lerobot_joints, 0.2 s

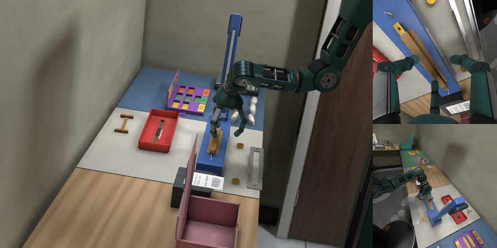R joints -21 9 88 -39 -89 -102, 446 64 120, 0 0 -100, -51 86 0, 74, tips 0 -45 152, 39 22 153, -39 23 152. Torso joints 833. Base. Camera 356 1818 938, 11 -90 -42, -98 -17 11
{"j1.pos": -20.8, "j2.pos": 8.8, "j3.pos": 87.9, "j4.pos": -39.5, "j5.pos": -88.5, "j6.pos": -102.0, "grip.pos": 50, "thumb_x.pos": 0.0, "thumb_y.pos": -45.3, "thumb_z.pos": 152.5, "index_x.pos": 38.7, "index_y.pos": 22.4, "index_z.pos": 152.6, "middle_x.pos": -39.3, "middle_y.pos": 22.7, "middle_z.pos": 152.5, "t1.pos": 832.8, "forward.pos": 0.0, "left.pos": 0.0, "turn_left.pos": 0.0}

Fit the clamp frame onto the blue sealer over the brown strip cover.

{"j1.pos": -24.1, "j2.pos": -0.3, "j3.pos": 94.9, "j4.pos": -39.7, "j5.pos": -88.3, "j6.pos": -97.2, "grip.pos": 54, "thumb_x.pos": 0.0, "thumb_y.pos": -48.4, "thumb_z.pos": 152.4, "index_x.pos": 42.3, "index_y.pos": 24.3, "index_z.pos": 152.4, "middle_x.pos": -41.3, "middle_y.pos": 24.1, "middle_z.pos": 152.3, "t1.pos": 832.7, "forward.pos": -0.1, "left.pos": 0.0, "turn_left.pos": 0.0}
